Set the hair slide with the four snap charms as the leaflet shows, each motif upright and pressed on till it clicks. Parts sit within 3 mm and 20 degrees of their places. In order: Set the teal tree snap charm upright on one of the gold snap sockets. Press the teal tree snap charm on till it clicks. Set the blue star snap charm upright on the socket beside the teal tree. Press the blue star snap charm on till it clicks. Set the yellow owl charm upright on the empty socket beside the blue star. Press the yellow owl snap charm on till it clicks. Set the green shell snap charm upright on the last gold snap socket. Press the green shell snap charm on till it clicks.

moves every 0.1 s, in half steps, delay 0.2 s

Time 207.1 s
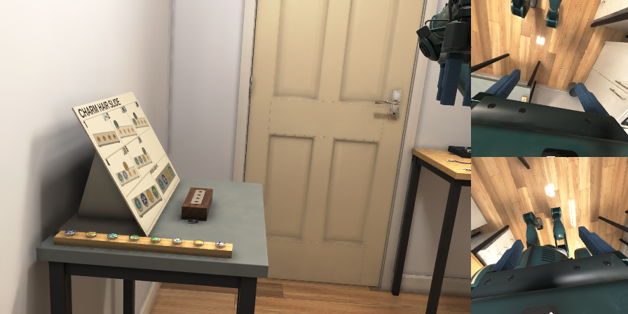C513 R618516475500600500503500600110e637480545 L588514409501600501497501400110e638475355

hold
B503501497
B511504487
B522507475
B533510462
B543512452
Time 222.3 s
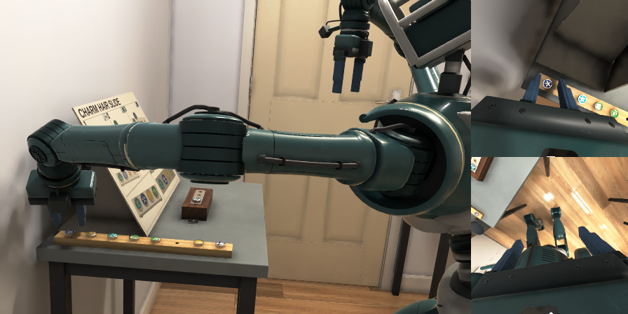C513 R568516508500600500558500581110e623480555 L422587443490585552598500518034e493529379

L500510500
L500506500
hold
hold
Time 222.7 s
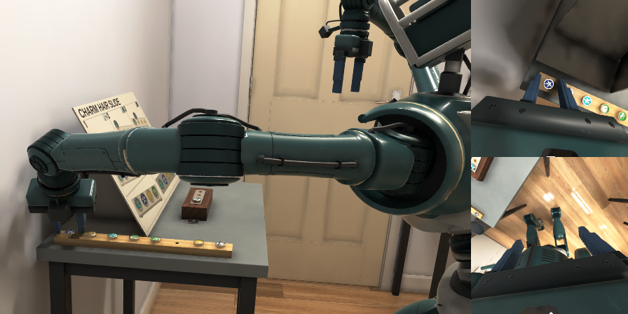C513 R568516508500600500558500581110e623480555 L422590442490585552598500518034e493530380

L500500500500500500466
hold
hold
hold
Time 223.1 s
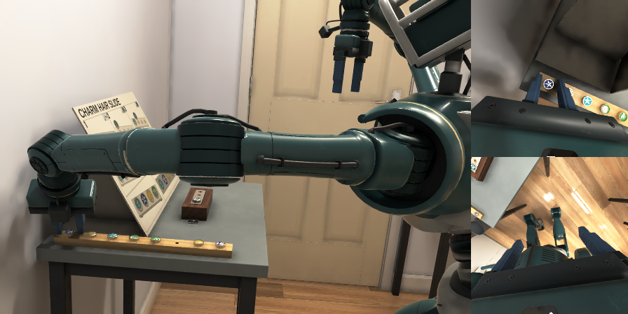C513 R568516508500600500558500581110e623480555 L422590442490585552598500518021e493530380

hold
hold
L500486500
L502472497
L516458492
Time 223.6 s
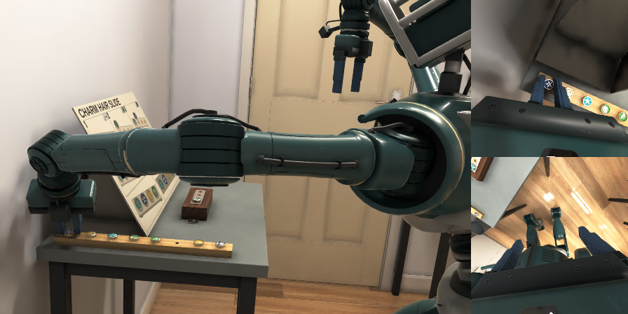C513 R568516508500600500558500581110e623480555 L422590442490585552598500518018e493530380

L532452486498498499500
L556460481498488499500
L576474481500476500500
L586486494500460500500
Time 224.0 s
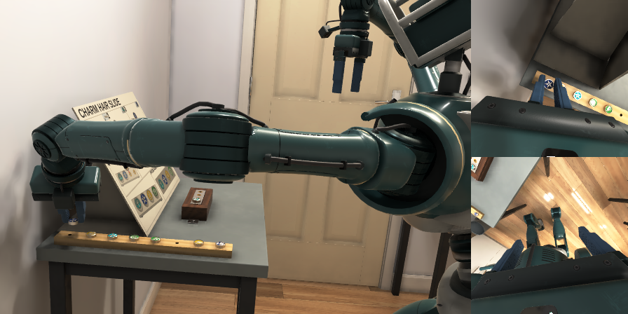C513 R568516508500600500558500581110e623480555 L427581441489585551598500520018e497527371

L587492510501448498500
L581498525501442498500
L570500537501442498500
L561500545501440498500
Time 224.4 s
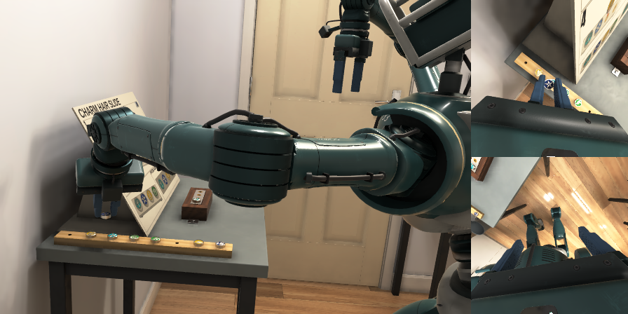C513 R568516508500600500558500581110e623480555 L443578440476585547589501545018e506529358

L557500551500438500500
L552500558500436500500e452472572
L550500567503432500500e444464600
L552502578503426500500
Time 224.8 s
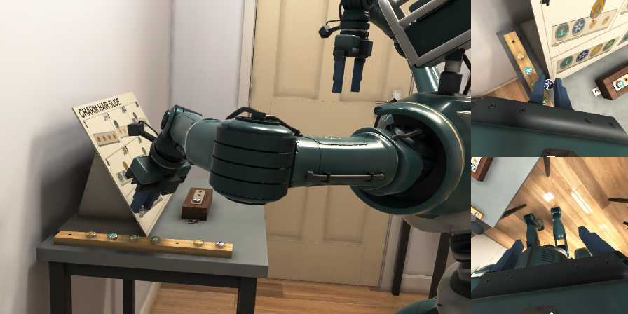C513 R568516508500600500558500581110e623480555 L459578451456585529556501583018e501525365

L552500585500422500500
L550500591501418498500
L550502594503416500500e487478687
L549502596502416501500e508492682
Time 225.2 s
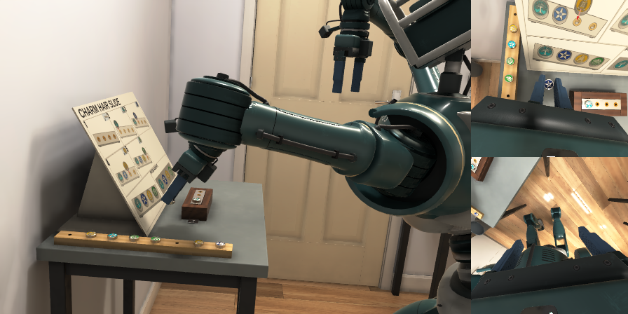C513 R568516508500600500558500581110e623480555 L470578468447585501503501600018e490516399

L546504596502420501500e524508667
L540508584501432498500e534514639
L532510568501446498500e541502607
L518508546502464501500e532500571
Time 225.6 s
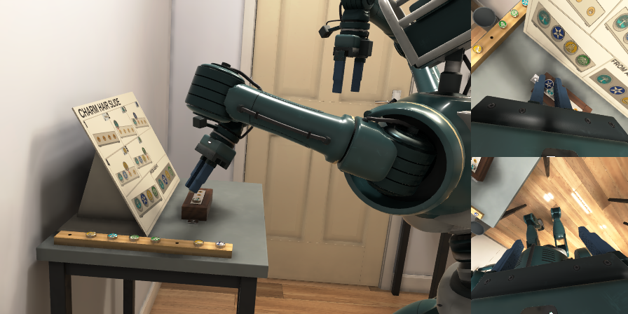C513 R568516508500600500558500581110e623480555 L479579488456585470445501583018e494517435

L510504527502478501500
L503504510
hold
hold
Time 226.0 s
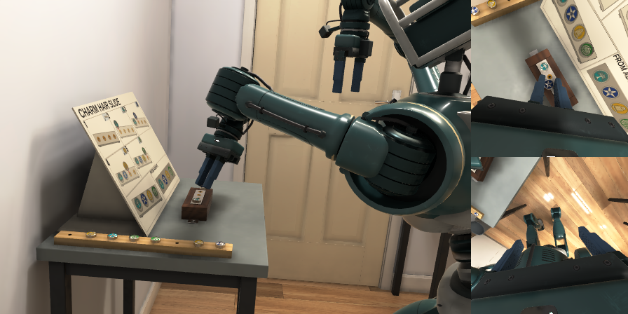C513 R568516508500600500558500581110e623480555 L483580496464585461426501568018e499517445

hold
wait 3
L495500494
L488504489
L485508487
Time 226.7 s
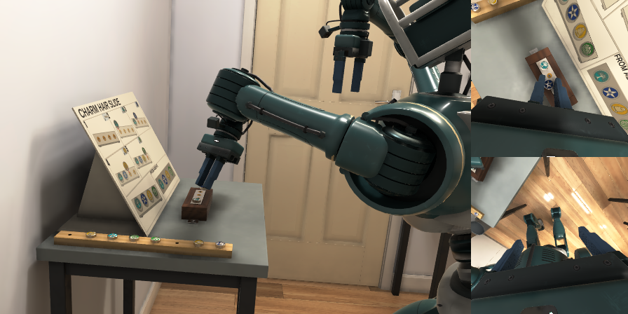C513 R568516508500600500558500581110e623480555 L483581497465585461426500567018e499517445

L486512485
L491514488
L495512494
L497510498
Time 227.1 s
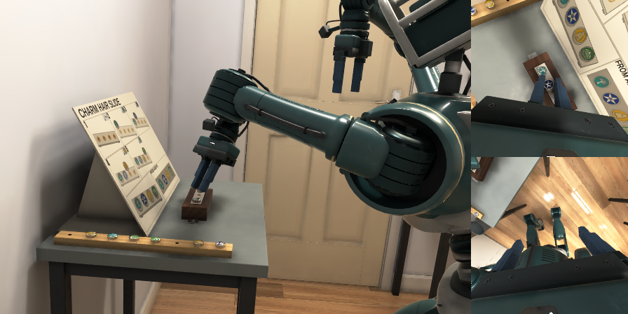C513 R568516508500600500558500581110e623480555 L480582494465585461426500567018e497518442

L497510500
L500510500
L500508500
hold
